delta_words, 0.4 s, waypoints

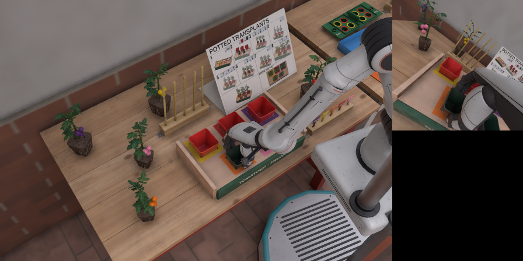R 157 1254 776, -2 100 -1, -56 0 83, 63, tips 21 23 177, 34 107 178, 9 108 178, -14 60 79, -31 60 72. Base. Camera 2119, 0 82 58, 100 0 0

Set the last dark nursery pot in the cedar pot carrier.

R down 2 tipright 1 open 7t500497500i500503500m500503500r500499500l501500500 B500500500
